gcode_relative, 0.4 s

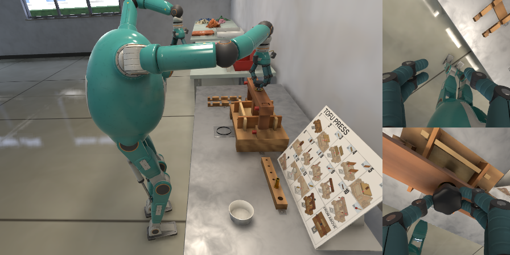R 577 -190 1014, 0 0 -100, 27 -96 0, 38, tips 0 -28 145, 12 27 146, -12 28 146. L 310 331 1070, 1 0 -100, 51 -86 0, 56, tips 0 37 146, 12 -36 147, -12 -36 146. Base. Camera 0 -1159 1418, 20 84 -51, 96 -26 -5

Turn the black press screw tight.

T1 G91 G1 X0.0 Y0.0 Z0.0 A-0.1 B0.0 C-0.1 S28.9
T1 M100 (thumb) 0.0 -20.3 7.4
T1 M100 (index) 0.0 16.6 4.7
T1 M100 (middle) 0.0 16.8 4.6
T2 G91 G1 X0.0 Y0.0 Z0.0 A0.0 B0.0 C0.0 S56.2
